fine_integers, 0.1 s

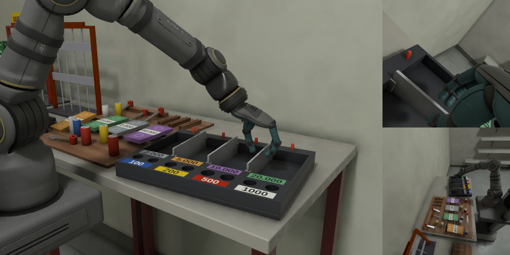R 437 -322 54, 17 1 -98, 17 -99 2, 23, tips 13 21 105, 18 57 105, 4 57 105. Base. Camera -228 -644 324, 76 59 -29, 61 -79 -1
43729,-32179,5358,31165,2715,2739,2311,1252,2143,10459,1793,5711,10508,358,5718,10502,0,0,0

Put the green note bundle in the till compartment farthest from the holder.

43806,-31113,9160,31016,3546,2657,5369,1253,377,10459,1789,7492,10513,358,7495,10504,1,-14,-2
